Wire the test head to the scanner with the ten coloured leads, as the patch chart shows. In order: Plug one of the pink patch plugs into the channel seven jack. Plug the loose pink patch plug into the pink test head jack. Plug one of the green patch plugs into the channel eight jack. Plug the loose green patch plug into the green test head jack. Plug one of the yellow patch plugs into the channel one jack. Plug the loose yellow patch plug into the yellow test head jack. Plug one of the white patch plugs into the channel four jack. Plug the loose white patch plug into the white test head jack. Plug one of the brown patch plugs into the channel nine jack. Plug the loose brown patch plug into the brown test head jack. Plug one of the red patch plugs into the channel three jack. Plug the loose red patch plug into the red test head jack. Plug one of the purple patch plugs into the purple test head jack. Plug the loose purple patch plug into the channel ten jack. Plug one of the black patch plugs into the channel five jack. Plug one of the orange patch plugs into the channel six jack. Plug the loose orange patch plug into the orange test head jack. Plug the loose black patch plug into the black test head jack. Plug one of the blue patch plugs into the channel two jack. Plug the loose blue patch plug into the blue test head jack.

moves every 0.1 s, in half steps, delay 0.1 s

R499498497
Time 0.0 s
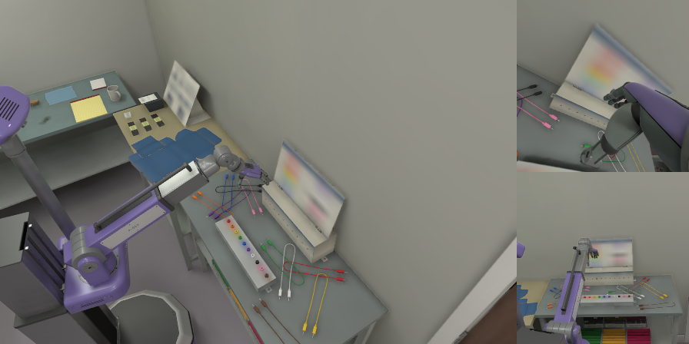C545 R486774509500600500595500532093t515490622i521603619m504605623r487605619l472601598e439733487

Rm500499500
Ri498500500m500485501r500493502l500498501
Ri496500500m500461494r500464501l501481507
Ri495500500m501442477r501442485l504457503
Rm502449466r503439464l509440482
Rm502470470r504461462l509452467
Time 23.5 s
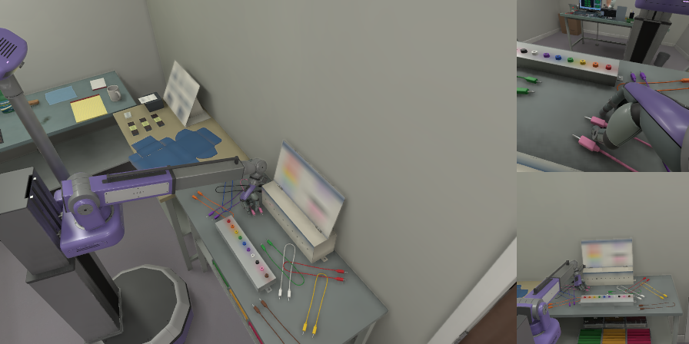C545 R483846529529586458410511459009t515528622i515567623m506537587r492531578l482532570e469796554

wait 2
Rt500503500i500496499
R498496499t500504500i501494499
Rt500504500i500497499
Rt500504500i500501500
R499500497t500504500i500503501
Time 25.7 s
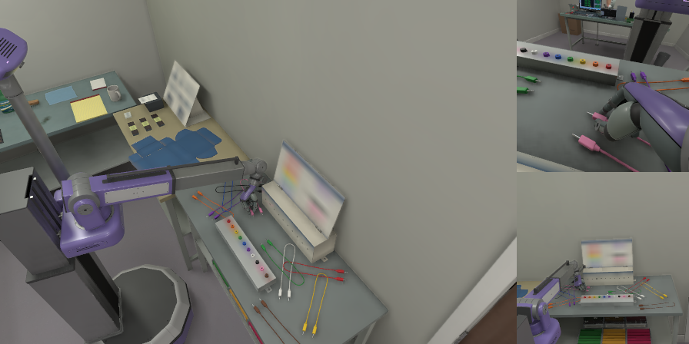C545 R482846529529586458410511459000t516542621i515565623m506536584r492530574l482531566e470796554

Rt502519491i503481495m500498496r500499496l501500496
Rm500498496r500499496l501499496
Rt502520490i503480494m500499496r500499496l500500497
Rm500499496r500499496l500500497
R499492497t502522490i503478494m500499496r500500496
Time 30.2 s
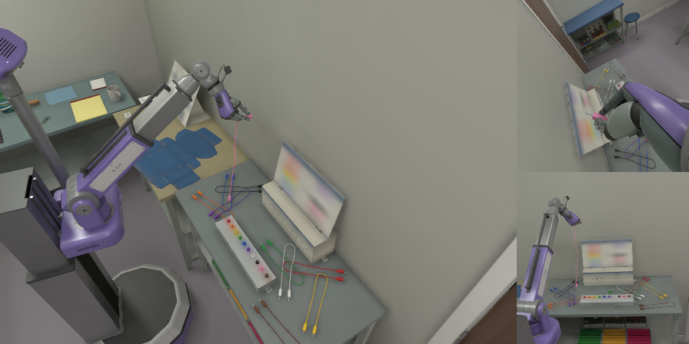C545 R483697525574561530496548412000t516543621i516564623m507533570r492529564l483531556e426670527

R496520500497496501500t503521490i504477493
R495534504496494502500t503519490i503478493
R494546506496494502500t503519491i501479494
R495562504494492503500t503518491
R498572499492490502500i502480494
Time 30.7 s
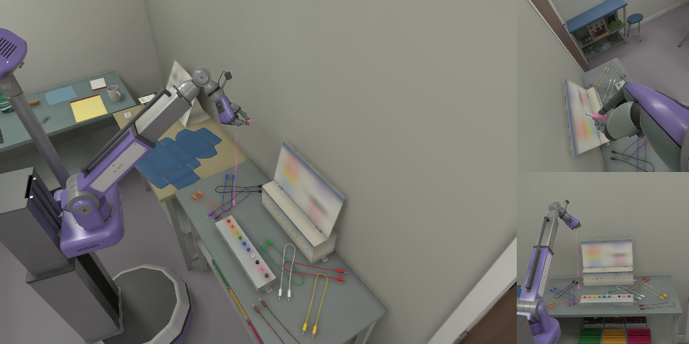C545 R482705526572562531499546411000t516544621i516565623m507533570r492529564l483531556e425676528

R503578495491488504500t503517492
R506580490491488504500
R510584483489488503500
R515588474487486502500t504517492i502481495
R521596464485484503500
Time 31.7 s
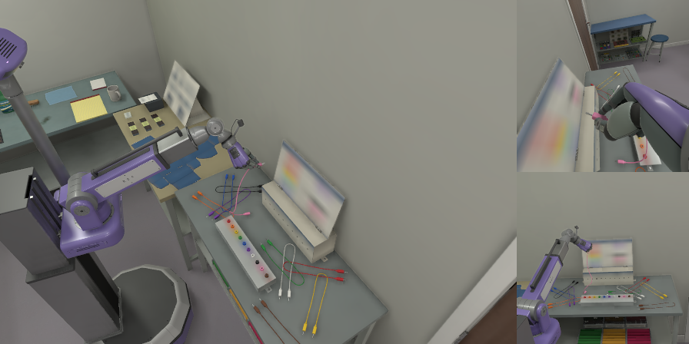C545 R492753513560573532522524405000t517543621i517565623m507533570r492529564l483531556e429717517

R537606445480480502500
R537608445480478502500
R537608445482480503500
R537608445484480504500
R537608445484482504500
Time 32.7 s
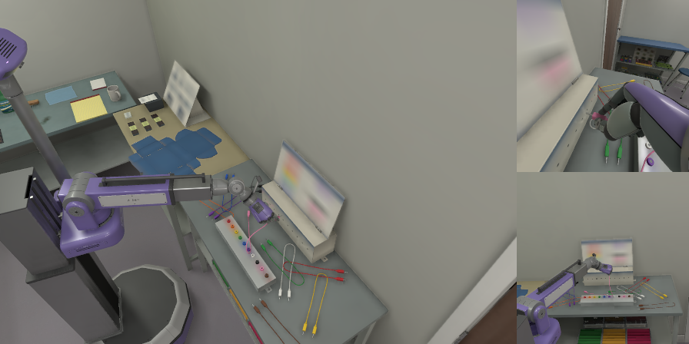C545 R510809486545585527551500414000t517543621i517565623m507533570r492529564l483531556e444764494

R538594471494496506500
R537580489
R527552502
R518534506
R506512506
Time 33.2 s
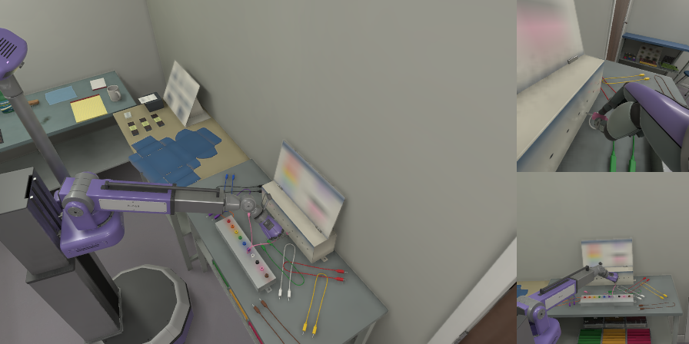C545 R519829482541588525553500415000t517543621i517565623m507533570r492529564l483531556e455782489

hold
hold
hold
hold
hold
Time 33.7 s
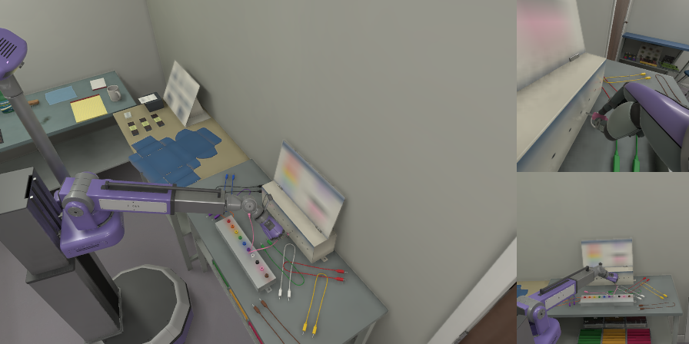C545 R519830482541587525553500415000t517543621i517565623m507533570r492529564l483531556e456783490

hold
R498496499
Rt504516493i501481495
hold
hold
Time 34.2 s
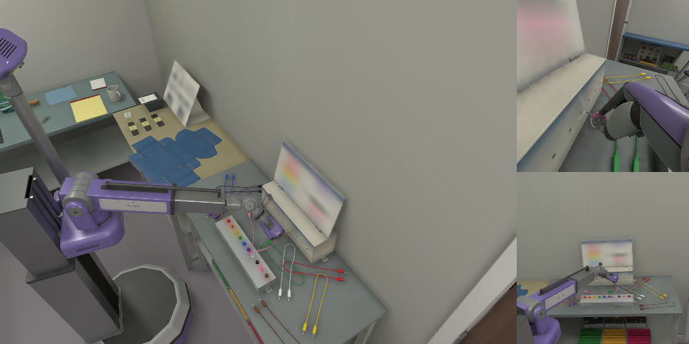C545 R519830482541587525553500415000t517543621i516565623m507533570r492529564l483531556e456783490

hold
Rt501518492i503483496
hold
hold
hold
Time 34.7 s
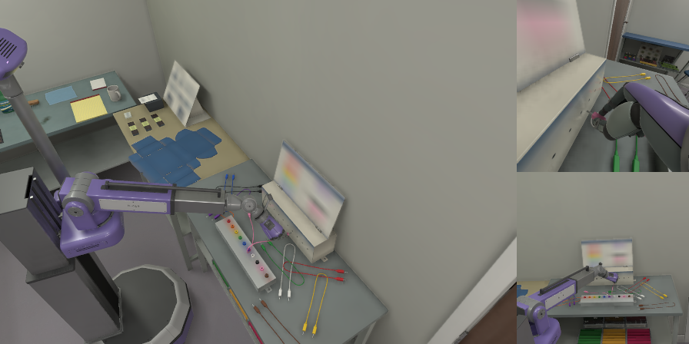C545 R519830482541587525553500415000t519542622i516563622m507533570r492529564l483531556e456783490

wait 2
R500498500500498500500
R500500500500490500500t500519491
R500500500500484500500
R501500498500484500500
R503500499500484500500
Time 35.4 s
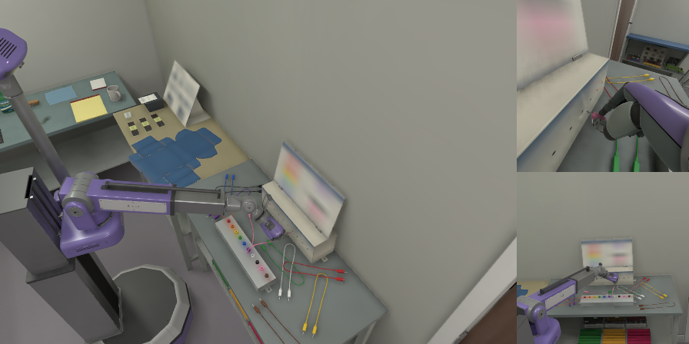C545 R519831483540588527558500418000t518542622i516563622m507533570r492529564l483531556e456783488

R503500499500484500500
R502498501500486500500
R503498502
R507498504
R509498505t500518491
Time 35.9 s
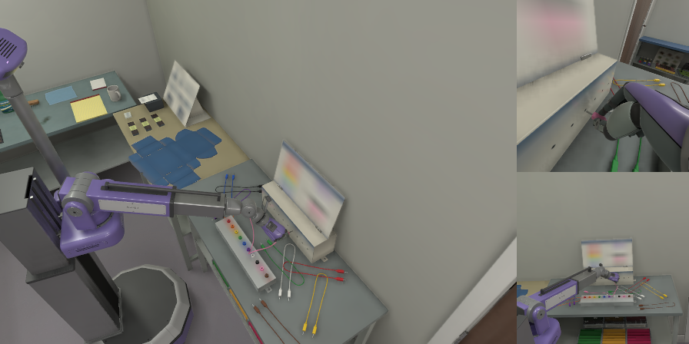C545 R520831483536588532567500426000t518542622i516563622m507533570r492529564l483531556e457784485

R508498507
R506498506
R506498506
R509498505
R498498499
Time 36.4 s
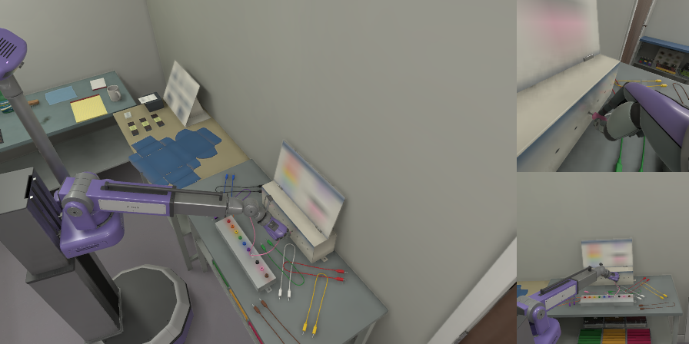C545 R522831484536588532567500425000t517542622i516563622m507533570r492529564l483531556e459784486

hold
R496500500
hold
hold
hold
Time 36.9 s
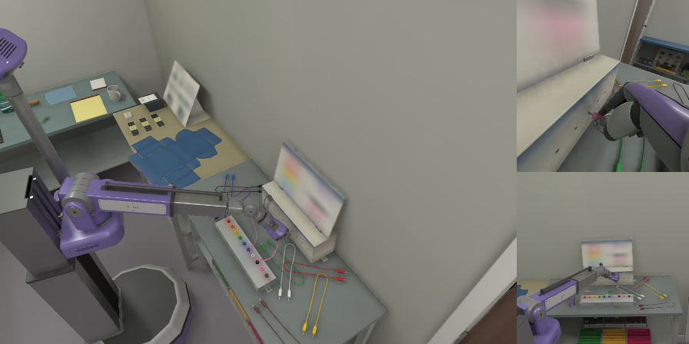C545 R522831484536588532567500425000t517542622i516563622m507533570r492529564l483531556e458784486

R496498500
R490498497
R485498494
R483498490
R484498491
R489498491
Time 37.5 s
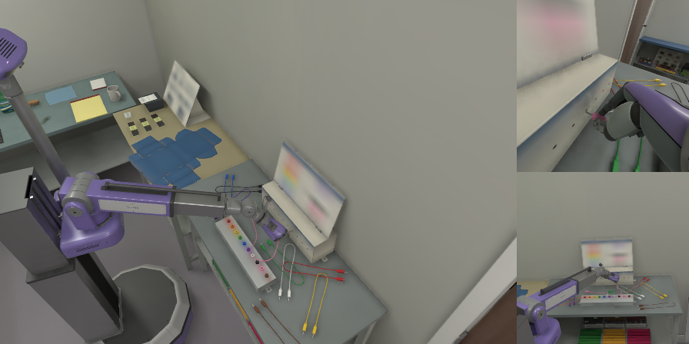C545 R520831483536588532567500425000t517542622i516563622m507533570r492529564l483531556e456784485

hold
hold
hold
R498498499500504500500
R501496503499510502500
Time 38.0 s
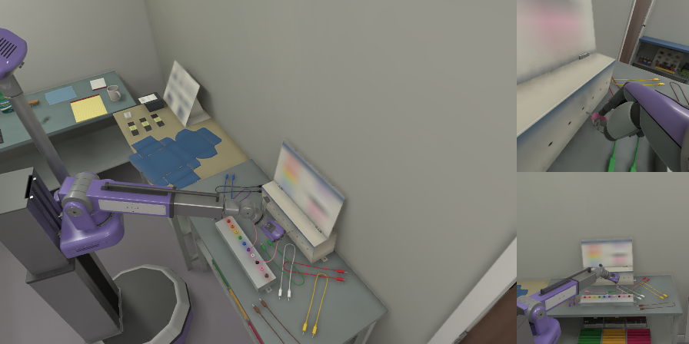C545 R519831482536588532567500425000t517542622i516563622m507533570r492529564l483531556e455784484

R504496505499514502500
R504496505500516500500
R504498505500512500500
R506498506
R507498504500502500500
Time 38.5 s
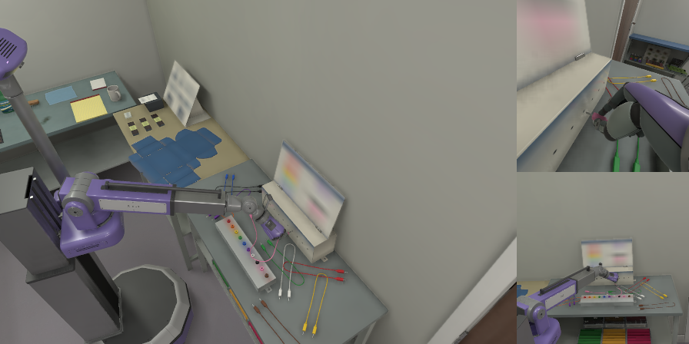C545 R520831483538588527558500419000t517542622i516563622m507533570r492529564l483531556e457783489

R507498504
R507498504
R509498505
R509498505
R507498504
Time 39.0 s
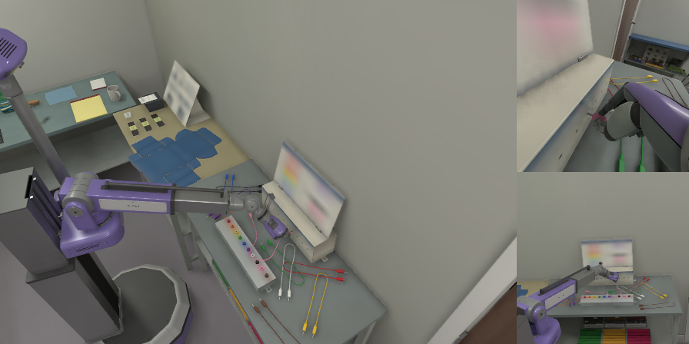C545 R522831484539588527558500418000t516542622i516563622m507533570r492529564l483531556e459783490

R498498499
hold
hold
hold
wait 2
R496498500
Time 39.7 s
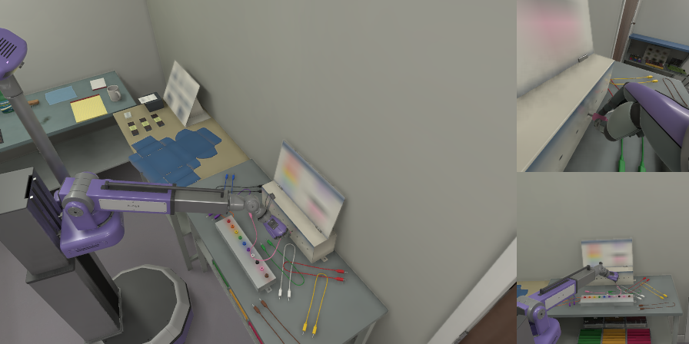C545 R522830484539588527558500418000t516542622i516563622m507533570r492529564l483531556e460783490

R492498498
R486498492t503519491
R481498489
R483498490
R488498493
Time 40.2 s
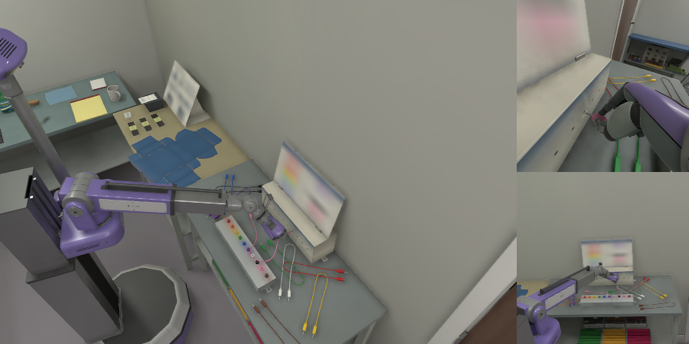C545 R520830483539588527558500418000t516542622i516563622m507533570r492529564l483531556e457783489

hold
hold
hold
R500498500500504500500
R505496503501508498500
R509494505501510498500
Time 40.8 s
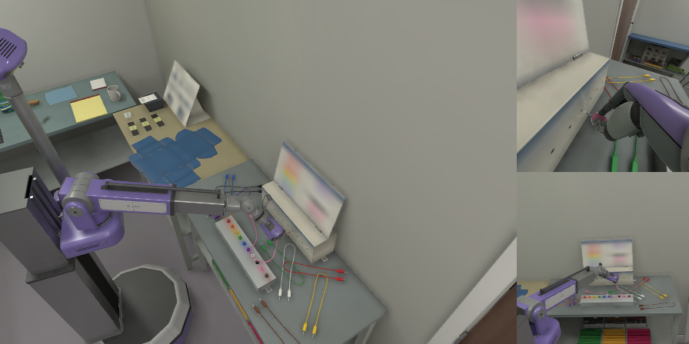C545 R519831483539588527558500418000t516542622i516563622m507533570r492529564l483531556e456783489

R509496505
R507498504
R507498504
R507498504
R508498507
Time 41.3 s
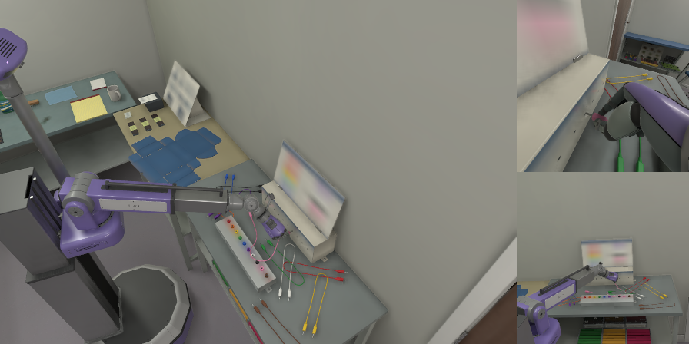C545 R521830484541588525553500415000t516542622i516563622m507533570r492529564l483531556e459783491

R509498505
R507498504
R498498499
hold
hold
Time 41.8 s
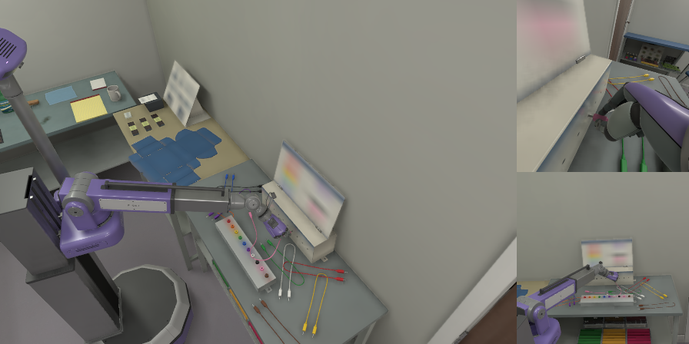C545 R523830484541588525553500415000t515542621i516563622m507533570r492529564l483531556e460783492

hold
Rt505519491
hold
hold
R498498499
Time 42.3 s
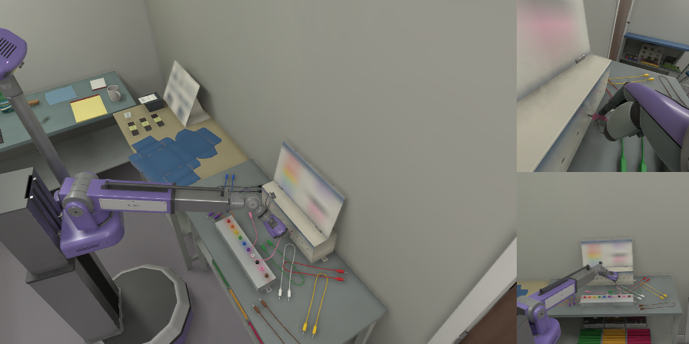C545 R522830484541588525553500415000t516542622i516563622m507533570r492529564l483531556e460783492

R495498497
R488498493
R483498490
R483498490
R486498492
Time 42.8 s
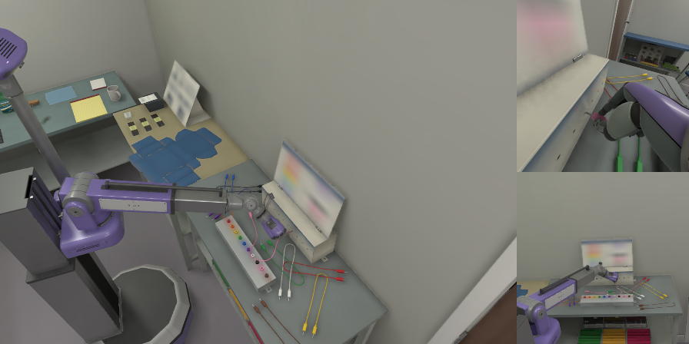C545 R520830483541588526554500416000t518542622i517563622m507533570r492529564l483531556e458783491

hold
hold
hold
R499500497
R503502499501494498500
R505504499501490498500
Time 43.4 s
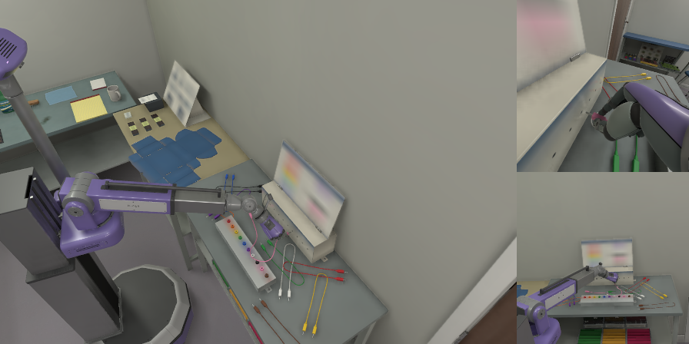C545 R519830483541588526554500416000t518542622i517563622m507533570r492529564l483531556e457783490

R506504501
R508500502500496500500
R509498505
R509498505
R506498506
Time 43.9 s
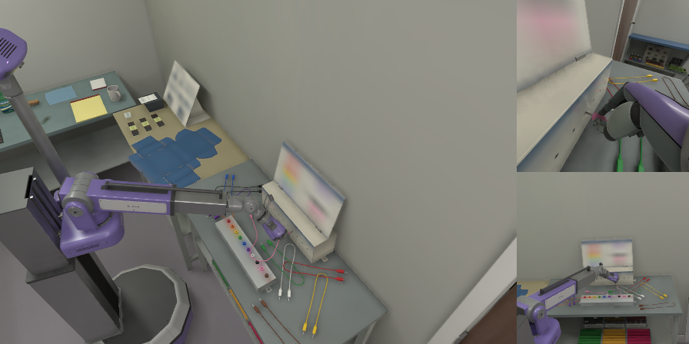C545 R521831483540588528558500418000t517542622i516563622m507533570r492529564l483531556e458784489

R498498499
hold
hold
hold
hold
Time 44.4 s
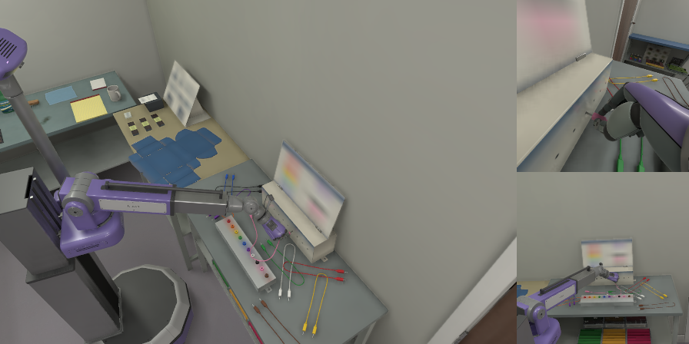C545 R521831483540587528558500418000t517542622i517563622m507533570r492529564l483531556e458784489

hold
R497498498
R495498497
R490500494
R488498493t502520491i501484496
R488498493
